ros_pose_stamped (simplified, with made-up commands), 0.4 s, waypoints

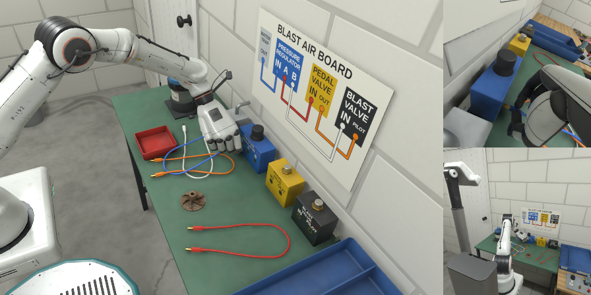R 759 93 36, 25 0 -97, -2 -100 0, 0, tips 25 52 154, 26 78 157, 9 64 90, -15 61 80, -31 59 73. Base. Camera 353 -635 796, 33 66 -67, 90 -44 1
pose: {position: {x: 0.7586, y: 0.0927, z: 0.0355}, orientation: {x: 0.992, y: -0.012, z: 0.128, w: 0.001}}
gripper: {position: 0.0000}
thumb: {thumb_x: 0.0245, thumb_y: 0.0520, thumb_z: 0.1544}
index: {index_x: 0.0262, index_y: 0.0785, index_z: 0.1569}
middle: {middle_x: 0.0093, middle_y: 0.0638, middle_z: 0.0898}
ring: {ring_x: -0.0146, ring_y: 0.0605, ring_z: 0.0805}
little: {little_x: -0.0313, little_y: 0.0591, little_z: 0.0731}
base: {forward: 0.0000, left: 0.0000, turn_left: 0.000}

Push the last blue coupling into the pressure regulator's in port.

pose: {position: {x: 0.7642, y: 0.0929, z: 0.0370}, orientation: {x: 0.994, y: -0.018, z: 0.111, w: 0.004}}
thumb: {thumb_x: 0.0245, thumb_y: 0.0550, thumb_z: 0.1535}
index: {index_x: 0.0271, index_y: 0.0745, index_z: 0.1549}
middle: {middle_x: 0.0093, middle_y: 0.0638, middle_z: 0.0900}
ring: {ring_x: -0.0143, ring_y: 0.0612, ring_z: 0.0796}
little: {little_x: -0.0307, little_y: 0.0591, little_z: 0.0732}
base: {forward: 0.0002, left: 0.0000, turn_left: 0.000}
